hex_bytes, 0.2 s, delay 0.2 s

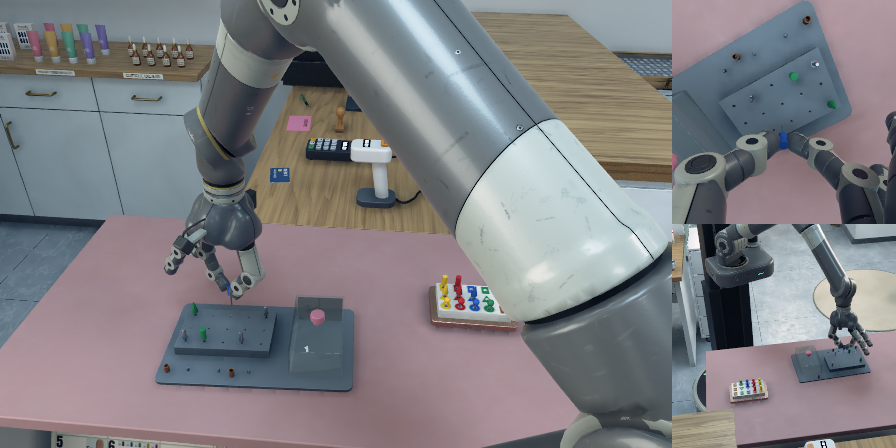R -170 578 704, -6 100 5, -84 -8 54, 5, tips 0 -16 176, 30 104 172, 0 12 178, -30 102 173. Base. Camera 697, 1 55 84, 100 -1 0

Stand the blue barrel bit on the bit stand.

64D66B7DE8077FC863FFF8008008008007F3808800800800800800800800800800
